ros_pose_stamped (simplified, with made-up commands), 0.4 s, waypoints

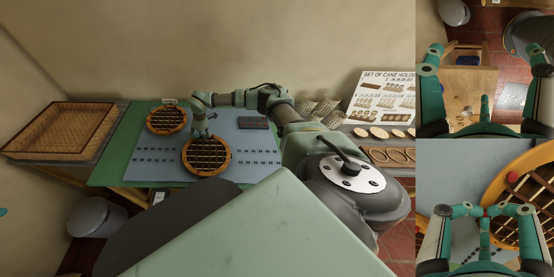R 517 -244 39, 0 0 -100, -85 53 0, 8, tips 0 -11 131, 11 6 131, -10 6 132. L 358 403 316, 0 0 -100, 0 -100 0, 142, tips 0 82 147, 71 -41 147, -71 -41 147. Base. Head -30 53. Camera 88 -36 644, 52 -31 -80, -51 -86 0
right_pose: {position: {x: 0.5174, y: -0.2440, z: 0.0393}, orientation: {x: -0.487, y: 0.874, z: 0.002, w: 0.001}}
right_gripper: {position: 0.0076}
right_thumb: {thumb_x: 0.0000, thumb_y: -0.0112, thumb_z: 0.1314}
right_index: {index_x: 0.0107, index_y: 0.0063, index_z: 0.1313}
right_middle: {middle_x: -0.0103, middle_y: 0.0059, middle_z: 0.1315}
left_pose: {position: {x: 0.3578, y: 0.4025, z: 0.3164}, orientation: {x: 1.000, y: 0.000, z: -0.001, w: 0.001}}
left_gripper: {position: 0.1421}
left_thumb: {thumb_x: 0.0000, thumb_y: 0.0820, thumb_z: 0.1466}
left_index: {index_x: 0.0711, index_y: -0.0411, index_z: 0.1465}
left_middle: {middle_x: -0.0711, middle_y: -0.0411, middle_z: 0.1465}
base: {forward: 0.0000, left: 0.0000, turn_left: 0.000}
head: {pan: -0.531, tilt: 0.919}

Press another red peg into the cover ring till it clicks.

right_pose: {position: {x: 0.5170, y: -0.2448, z: 0.0421}, orientation: {x: -0.487, y: 0.874, z: 0.002, w: -0.001}}
right_gripper: {position: 0.0118}
right_thumb: {thumb_x: 0.0000, thumb_y: -0.0141, thumb_z: 0.1315}
right_index: {index_x: 0.0132, index_y: 0.0076, index_z: 0.1315}
right_middle: {middle_x: -0.0124, middle_y: 0.0072, middle_z: 0.1317}
left_pose: {position: {x: 0.3586, y: 0.4023, z: 0.3163}, orientation: {x: 1.000, y: 0.000, z: 0.000, w: 0.000}}
base: {forward: 0.0002, left: 0.0000, turn_left: 0.001}
